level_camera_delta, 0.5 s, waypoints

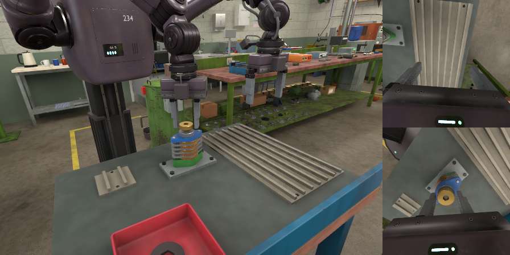R -21 209 515, 0 100 0, 99 0 -16, 45. L 210 167 598, 0 100 0, 87 0 50, 109. Base. Camera 1219, -2 40 92, 100 4 0

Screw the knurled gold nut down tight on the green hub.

R500499500500434500462 L500500500 B500500500
